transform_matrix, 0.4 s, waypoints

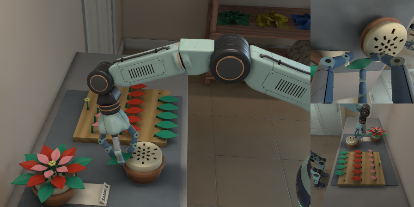R 606 -2 110, -20 17 -97, -91 35 25, 47, tips 0 -32 146, 26 15 142, -27 17 146. Base. Camera 454 922 976, 5 -81 -59, -100 -7 2
matrix: -0.375 -0.905 -0.198 0.606 -0.923 0.346 0.167 -0.002 -0.082 0.246 -0.966 0.110; gripper: 0.047; thumb: 0.000 -0.032 0.146; index: 0.026 0.015 0.142; middle: -0.027 0.017 0.146
base: 0.000 0.000 0.000

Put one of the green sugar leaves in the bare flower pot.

matrix: -0.375 -0.905 -0.198 0.606 -0.923 0.346 0.167 -0.002 -0.082 0.246 -0.966 0.115; index: 0.025 0.017 0.145; middle: -0.027 0.016 0.146
